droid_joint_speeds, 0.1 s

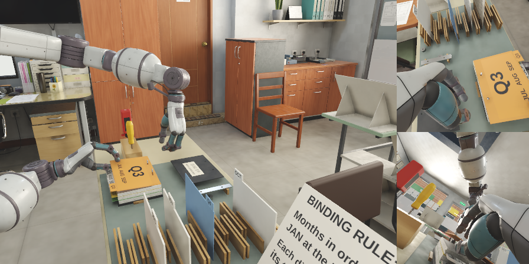R joints 28 -5 -86 83 -80 -66 94, 441 407 874, 82 30 -49, 46 18 87, 16, tips 21 39 153, 34 76 155, 9 74 154. L joints 77 58 -80 79 93 -78 -32, 637 441 931, -43 29 -86, -47 73 49, 18, tips 21 -39 153, 30 -77 154, 6 -77 155. Torso joints 559. Base. Camera 751 -590 1351, 2 94 -34, 100 -2 -2

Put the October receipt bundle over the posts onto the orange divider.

[-0.14, 0.08, 0.01, 0.25, 0.13, -0.01, -0.23, 0.87, 0.000, 0.000, 0.000, 0.000, 0.000, 0.000, 0.000, 0.000, 0.000, 0.00, 0.00, 0.00, -0.01, 0.00, 0.00, -0.01, 0.85, 0.000, 0.000, 0.000, 0.000, 0.000, 0.000, 0.000, 0.000, 0.000, 0.000, 0.000, 0.000, 0.00]
